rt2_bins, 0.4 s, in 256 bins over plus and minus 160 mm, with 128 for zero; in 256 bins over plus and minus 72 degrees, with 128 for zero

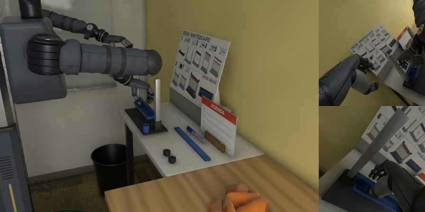R 489 97 74, 18 1 -98, 98 -3 18, 26, tips 15 26 125, 21 67 125, 5 67 125, -13 68 122, -27 70 109. L 463 278 256, 38 -31 -87, -68 55 -49, 36, tips 15 -21 124, 21 -72 125, 4 -72 125, -12 -73 122, -27 -75 109. Camera 19 -1165 571, 37 85 -36, 92 -40 0

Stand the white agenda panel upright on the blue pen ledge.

0 128 128 150 128 128 128 183 128 128 128 128 128 128 128 128 128 128 128 128 128 128 128 128 128 128 128 128 128 159 128 128 128 128 128 128 128 128 128 128 128 128 128 128 128
